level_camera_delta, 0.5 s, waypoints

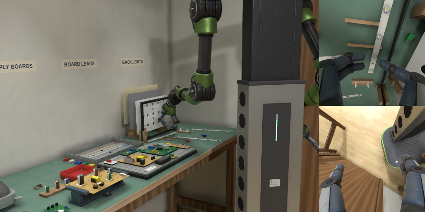R 724 503 1587, 15 93 -34, -99 16 1, 126, tips 0 -75 146, 12 74 147, -12 74 147. L 47 431 1947, -3 100 7, -84 -6 54, 27, tips 0 23 129, 12 -22 130, -12 -22 130. Base. Camera 1267, 0 15 99, 100 2 0

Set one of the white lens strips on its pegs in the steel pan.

R500500500i500500500m500500500 L480547496495512502501t500500501i500500500m500500500 B500500500
